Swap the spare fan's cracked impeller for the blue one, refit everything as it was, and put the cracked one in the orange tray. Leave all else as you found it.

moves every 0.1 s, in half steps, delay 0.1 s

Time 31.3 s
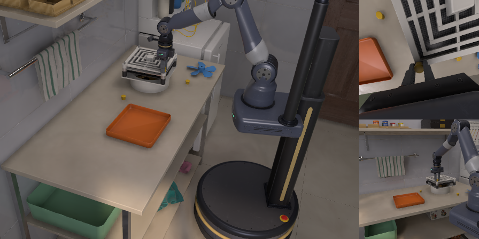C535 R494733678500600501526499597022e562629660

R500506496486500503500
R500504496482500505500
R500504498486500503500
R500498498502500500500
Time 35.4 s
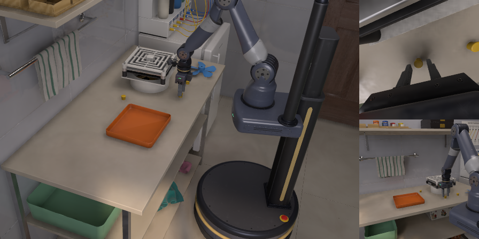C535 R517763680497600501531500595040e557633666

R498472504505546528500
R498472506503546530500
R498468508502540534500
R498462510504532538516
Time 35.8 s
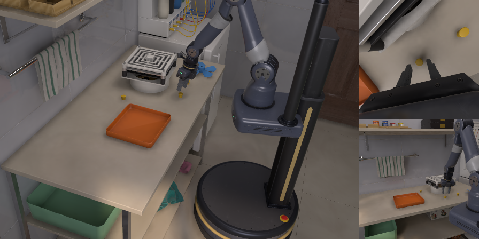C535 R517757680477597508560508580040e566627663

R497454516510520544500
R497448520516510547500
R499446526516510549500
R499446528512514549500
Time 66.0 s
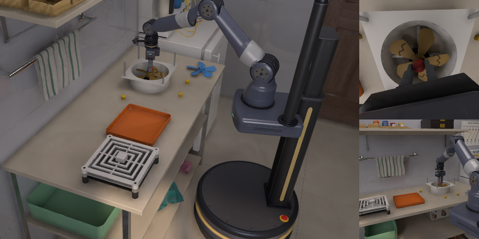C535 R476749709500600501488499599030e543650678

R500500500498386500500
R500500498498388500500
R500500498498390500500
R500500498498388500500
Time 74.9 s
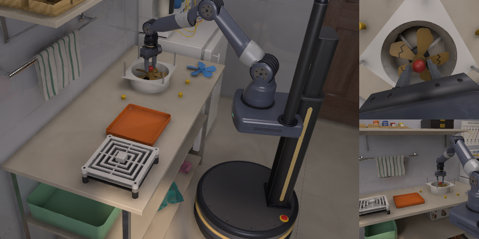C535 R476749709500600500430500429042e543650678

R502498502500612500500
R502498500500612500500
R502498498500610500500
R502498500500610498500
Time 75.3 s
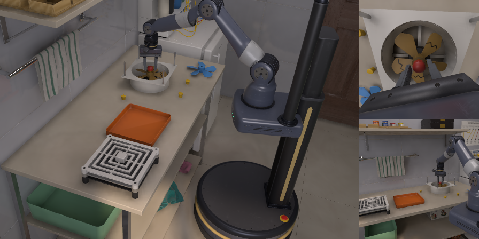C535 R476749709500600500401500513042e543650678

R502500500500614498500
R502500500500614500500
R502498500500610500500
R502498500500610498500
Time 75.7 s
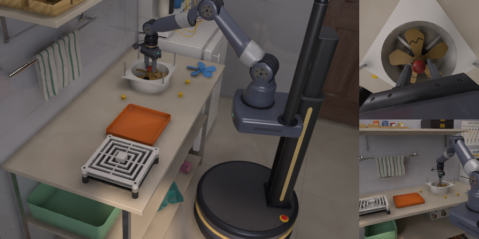C535 R476749709500600500436500577042e543650678

R502498500500612498500
R502498500500614500500
R502498500500610500500
R502498500500610500500
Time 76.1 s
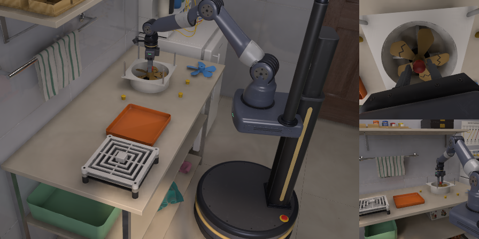C535 R476749709500600500513500599042e543650678

R502498500500612498500
R502498500500612498500
R502500500500614500500
R502498498500612500500
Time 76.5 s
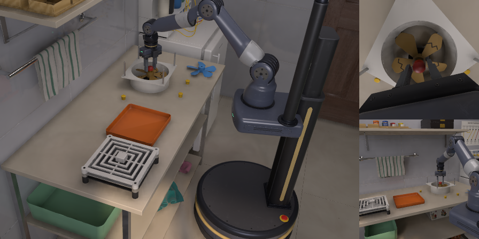C535 R476749709501600500582500558042e543650678

R502498500500610500500
R502498500500612500500
R502498500500612498500
R502498500500612498500
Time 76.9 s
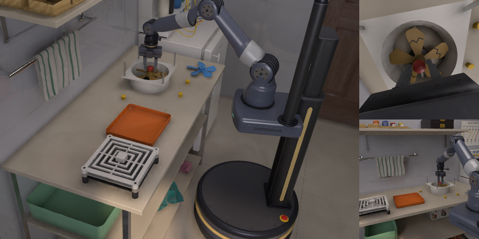C535 R476749709500600500597500478042e543650678

R502500500500612500500
R502498500500610500500
R502498500500612498500
R502498500500612498500
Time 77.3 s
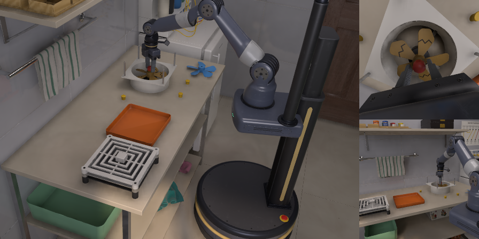C535 R476749709500600500539500408042e543650679

R502498498502602500500
R502498500502566500500
hold
hold
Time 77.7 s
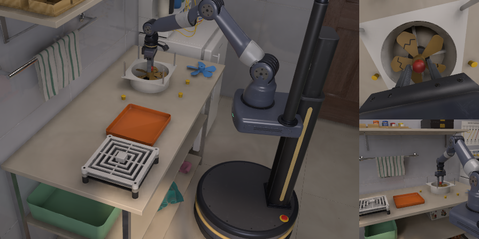C535 R476749709500600500482500402042e543650678

R502498500500500500460
R502498498500500500460
R502498498500500500460
R500498500500500500467
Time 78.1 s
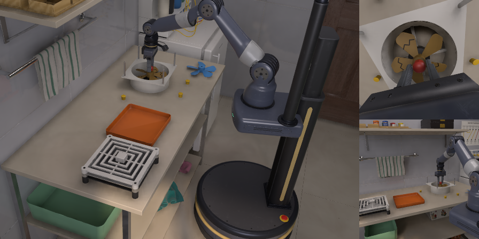C535 R476749709500600500480500402031e543650678

hold
hold
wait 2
R500494500500486502500
R500490500500468502500
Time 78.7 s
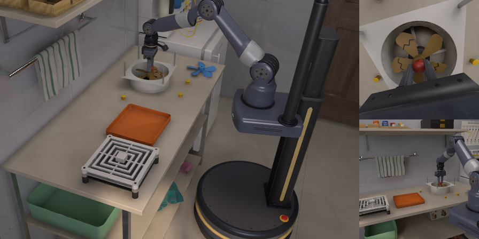C535 R476749709500600500480500402030e543650678

R500490500500436502500
R500490500500408502500
R500490500500396502500
R500490500500392502500
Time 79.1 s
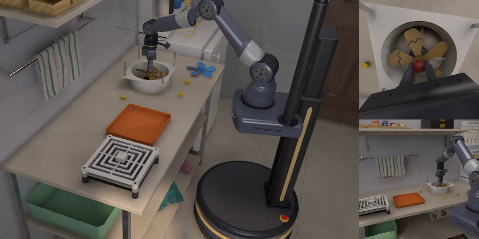C535 R476749709501600500534500406030e543650678

R500490500500392502500
R500490500498390502500
R500490500498392502500
R500490500498392502500
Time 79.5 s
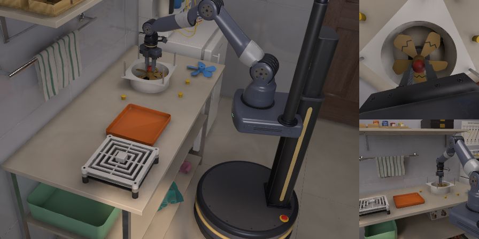C535 R476749709501600500586499450030e543650678

R500490500500394502500
R500490500500390502500
R500490500498392502500
R500490500498392502500
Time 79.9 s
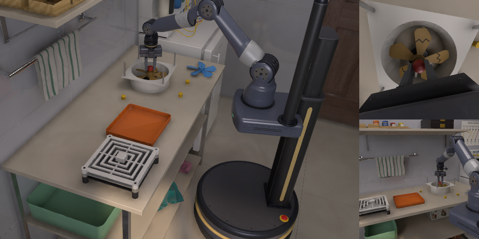C535 R476749709501600500593499537030e543650678

R500490500500392502500
R500490500500392502500
R500490500498390502500
R500490500498392504500
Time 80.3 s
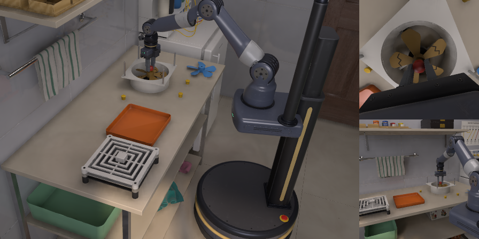C535 R476749709501600500547499588030e543650678

R500490500498394504500
R500492500498400502500
R502494500500436502500
R502502500500478500500
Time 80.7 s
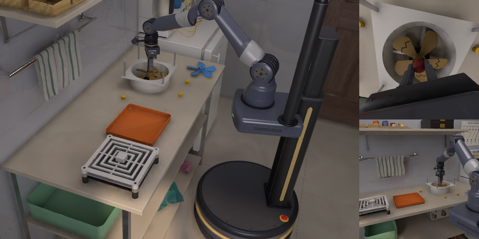C535 R476747709500600500471500596030e543650678

R502502500500496500500
hold
hold
R504472506
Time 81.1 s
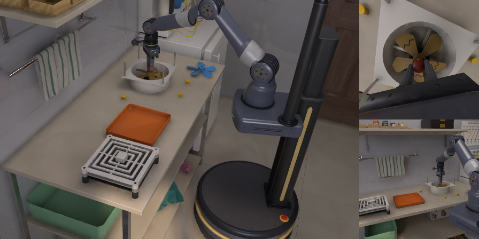C535 R476747709500600500461500592030e543650678

R507446516500504500500
R516452543500516500500
R525474571500528500500
R530492589500534500500
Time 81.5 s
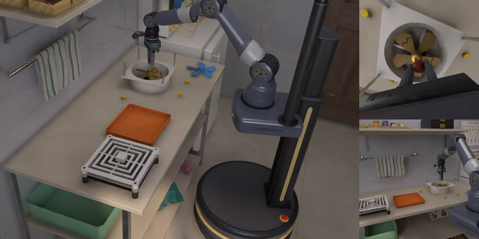C535 R477739714500600500465500594030e546647679

R533498595500536498500
R533500597500536498500
R533500597500534500500
R532510593500536500500
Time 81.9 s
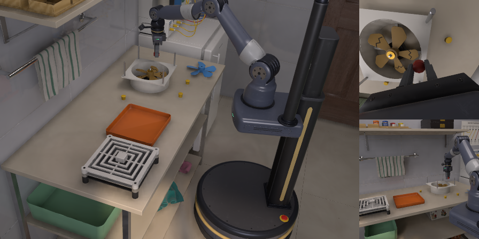C535 R484739737500600500494500600030e549653692

R530526587502536500500
R523552571502534500500
R518574551500530500500
R511586527500520500500
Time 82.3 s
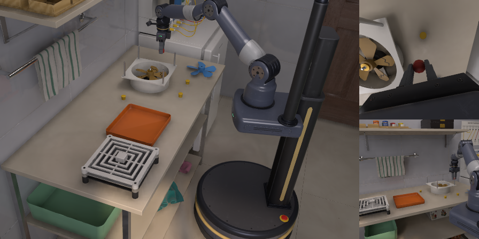C535 R489745752500600500517500598030e549660700

R505584512
R502570502
R502554500
R502538498
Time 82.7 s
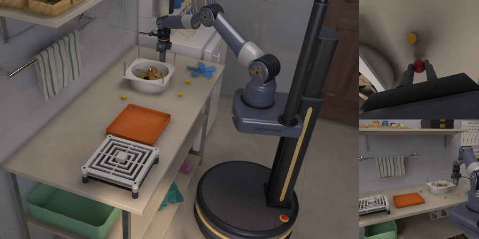C535 R491763757501600499526500597030e547670705

R502528498
R502514498
hold
R502502498500500500500
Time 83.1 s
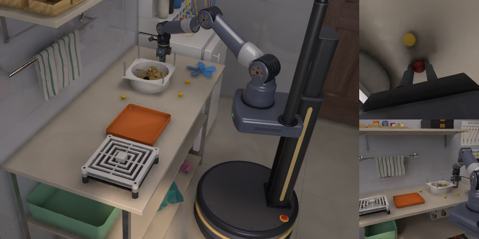C535 R491769757500600500526500597030e546673706

hold
R502502498500500500514
hold
hold
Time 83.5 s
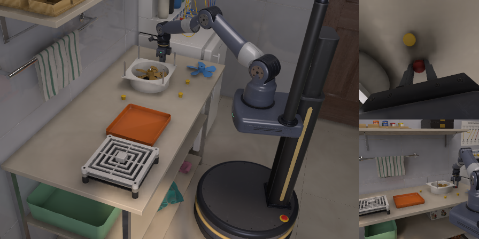C535 R491769757500600501526499597030e546672705

hold
hold
hold
R504470502
R502434502498500500488
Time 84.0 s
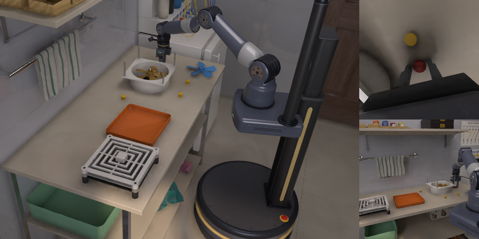C535 R491769756500600500526499597043e546672705

R500404496
R497396486
R490398464
R483410443
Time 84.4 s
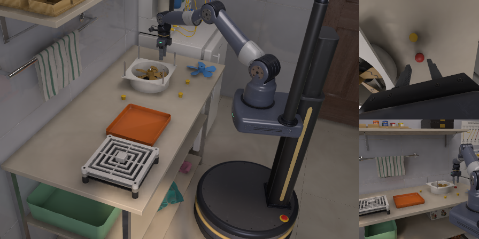C535 R490749755500600500526500597041e549660700

R476440421
R471464405
R469482395
R469486393
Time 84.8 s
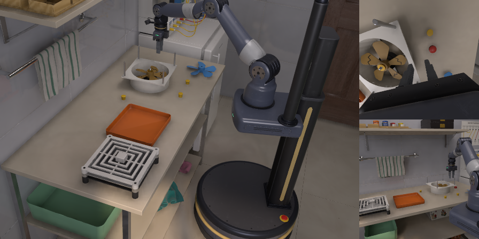C535 R485738740500600500526500597031e549652692

R469488393
R471490397500500500500
R476504417
R485518443
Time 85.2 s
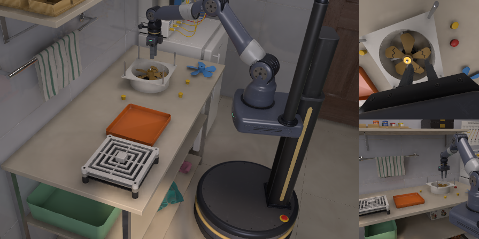C535 R478735717500600500526500597031e547646680

R493528470
R500528490
R502524500
R502516500
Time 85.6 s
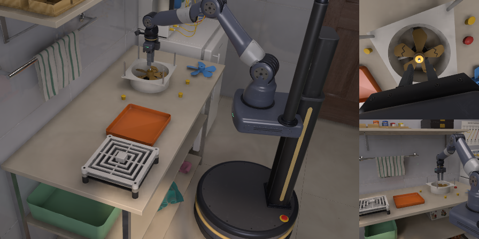C535 R476741709500600500526500597031e545647677

R502510500
R502506500
hold
hold
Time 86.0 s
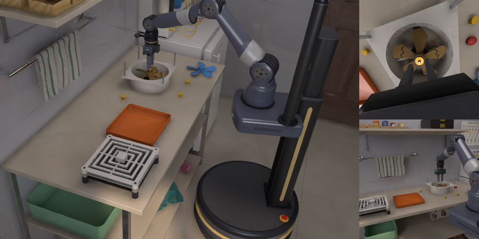C535 R476744709500600500526500597031e544648678

hold
R504516500
R504534498
R504538498
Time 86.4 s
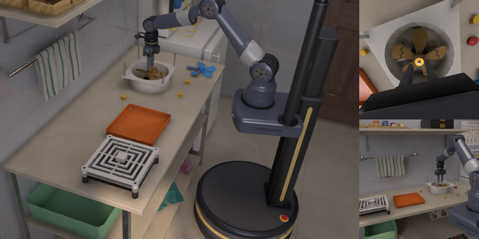C535 R476746709500600500526500597031e544649678

R502526498
R502514498
hold
hold
R502502500500500500469
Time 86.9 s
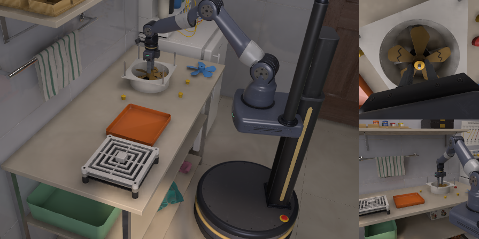C535 R476751709500600500526500597031e542651678

hold
hold
hold
hold
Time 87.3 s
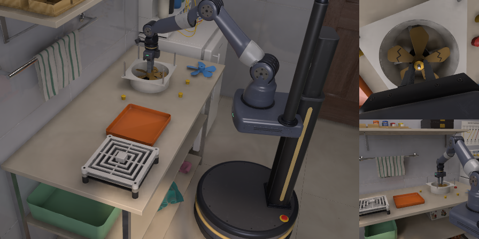C535 R476751709500600501526499597024e542651678

hold
R502470496
R502440490
R500434460
R500450426
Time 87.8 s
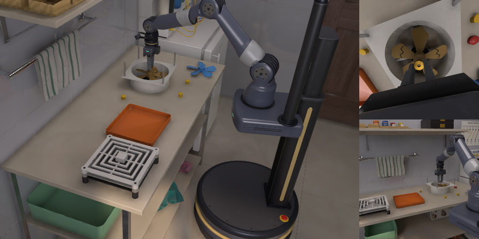C535 R476743708500600500526500597024e544648677

R503470404
R505488398
R505498394
R505500392
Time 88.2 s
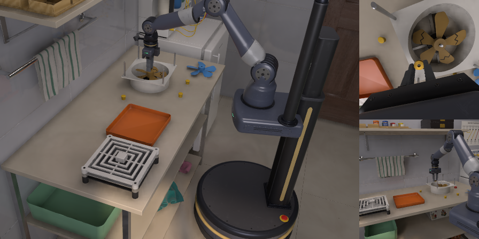C535 R476739684500600501526499597024e548640665

R505506394
R505518400
R504544416
R503570432
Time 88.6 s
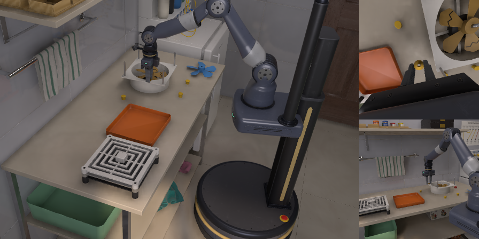C535 R477742665500600501526500597024e548638657

R504588460
R503590480
R504580494
R502560500500500500500
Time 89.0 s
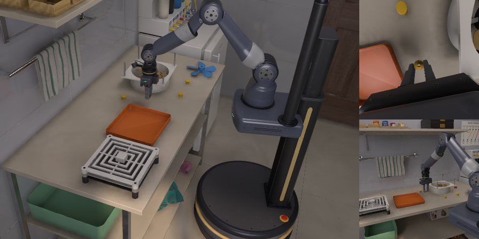C535 R477760657500600500526500597024e541645653

R502542502
R502530502
R502516500
hold
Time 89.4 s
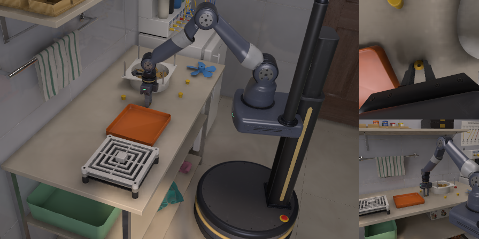C535 R477769657500600500526500597024e536651653

hold
R502502500498500500515
hold
R502502502500500500500
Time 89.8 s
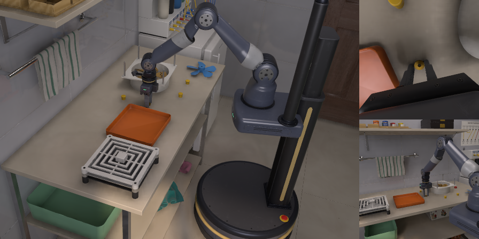C535 R477769656500600500526500597033e536651653

hold
hold
hold
R502474506
R502442506
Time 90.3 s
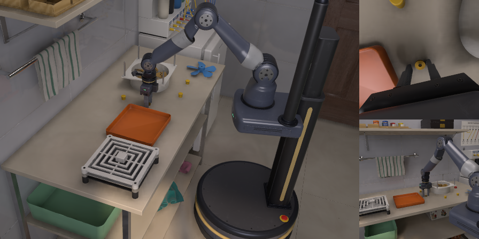C535 R477767657500600500526500597039e537650653

R502416504
R500406508500498500514
R499404526500494500500
R500414544500492500500
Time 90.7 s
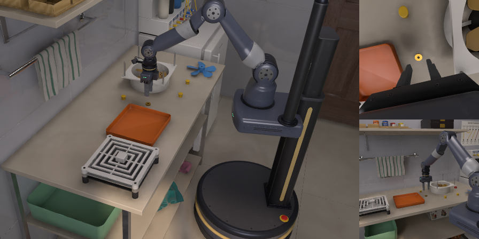C535 R477751658500600500525500597045e543643653

R501432566500488500500
R500454582500486500500
R499472594500486500500
R499484600500488500500
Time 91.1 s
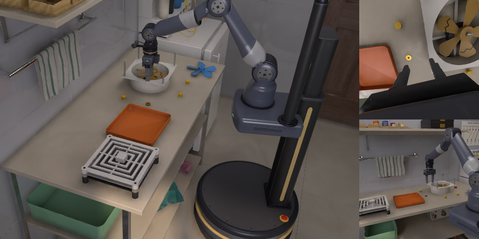C535 R477737676500600500515500599053e549638661

R499490600500488500500
R501490600500486500500
R501490598500486500500
R498492592500488500500
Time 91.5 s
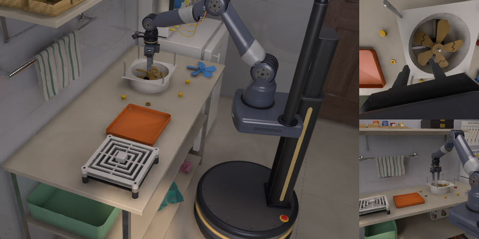C535 R476735697500600499505501600053e548642671

R500506574502492500500
R501520552502494500500
R501528526
R502530508
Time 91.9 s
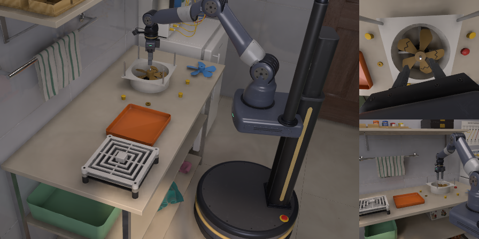C535 R476738709501600500500500600053e546646676

R502522500
R502516498
R502510498
R502506498
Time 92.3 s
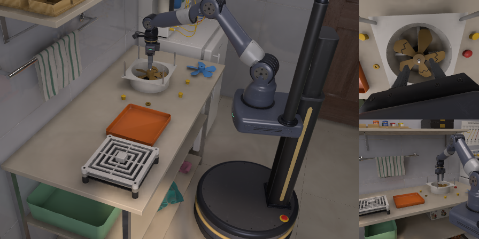C535 R476743709501600500500500600053e545648678

hold
hold
hold
R504524498
R504546498
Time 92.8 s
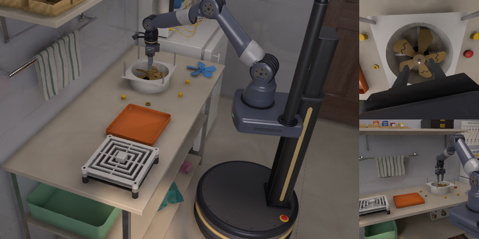C535 R476744709500600500500500600053e544649678

R504548498
R502534498
R502518498
hold
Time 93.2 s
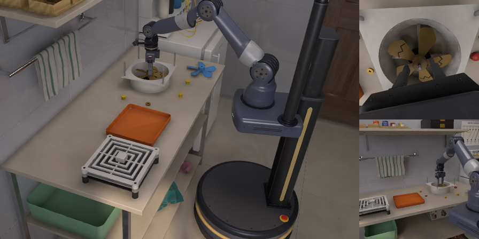C535 R476753709501600500500500600053e542652679

hold
R502498500500500500460
R502498500500500500460
R502500500500500502460
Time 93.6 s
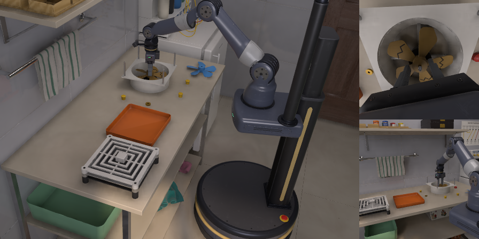C535 R476753709501600500500500600044e542652679

R502500500500500502460
hold
hold
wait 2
R502466496
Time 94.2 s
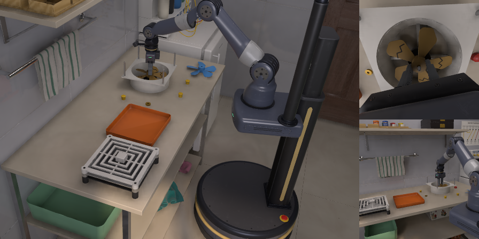C535 R476753709500600500500500600035e542652679

R502432496
R500402492
R499396486498498500500
R496392466498496500500
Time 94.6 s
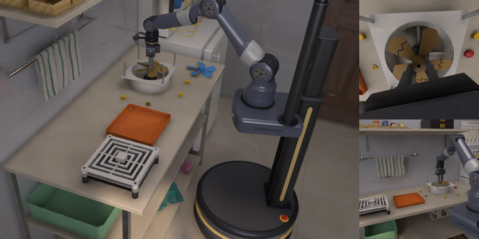C535 R476739708500600501500499600034e547645676

R498404450500494500500
R498430426500492500500
R498454408500490500500
R497478398500492500500
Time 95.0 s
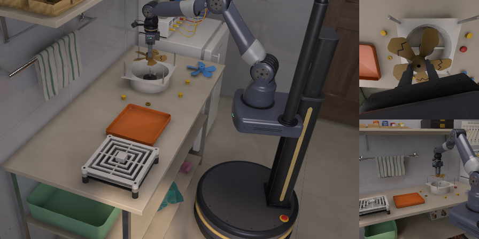C535 R476722698500600500496500600034e551639670

R497492392500492500500
R497498392498492500500
R497500392498492500500
R497506394500492500500
